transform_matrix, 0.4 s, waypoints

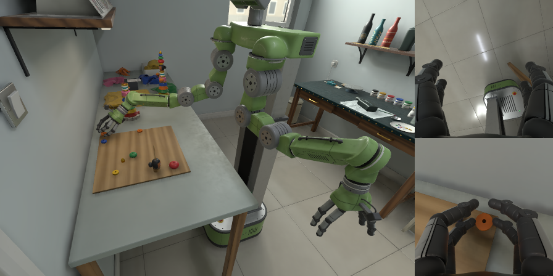R 764 -251 50, 77 28 -57, 35 -94 0, 14, tips 18 -15 146, 18 15 145, -18 21 147, -18 -22 147. L 29 659 124, -2 19 -98, 93 -36 -9, 126, tips 18 74 147, 18 -74 147, -18 -74 147, -18 74 147. Base. Camera 556 833 664, -31 -77 -56, -94 35 4
right matrix: 0.539 0.345 0.768 0.764 0.199 -0.939 0.282 -0.251 0.818 0.001 -0.575 0.050; gripper: 0.014; thumb: 0.018 -0.015 0.146; index: 0.018 0.015 0.145; middle: -0.018 0.021 0.147; ring: -0.018 -0.022 0.147
left matrix: 0.366 0.930 -0.024 0.029 0.916 -0.355 0.187 0.659 0.165 -0.090 -0.982 0.124; gripper: 0.126; thumb: 0.018 0.074 0.147; index: 0.018 -0.074 0.147; middle: -0.018 -0.074 0.147; ring: -0.018 0.074 0.147
base: 0.000 0.000 0.000

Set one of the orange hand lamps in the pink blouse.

right matrix: 0.539 0.345 0.768 0.764 0.199 -0.938 0.282 -0.251 0.819 0.001 -0.574 0.063; gripper: 0.013; thumb: 0.018 -0.014 0.145; index: 0.018 0.014 0.145; middle: -0.018 0.016 0.145; ring: -0.018 -0.017 0.146
left matrix: 0.366 0.930 -0.024 0.029 0.916 -0.355 0.188 0.659 0.166 -0.090 -0.982 0.124
